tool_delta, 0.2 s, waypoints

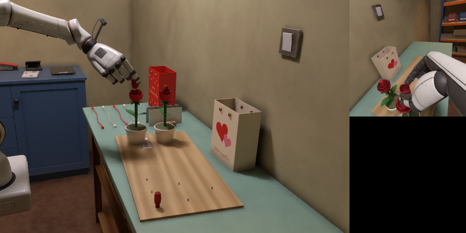R -151 316 1325, 59 72 36, 52 0 -85, 13, tips 21 42 176, 22 89 178, 9 64 89, -14 60 80, -31 59 73. Camera 611, 1 33 94, 100 -4 0

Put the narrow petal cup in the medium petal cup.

R500486514500500500487t501510498i501490497m500500500r500500500l501500500
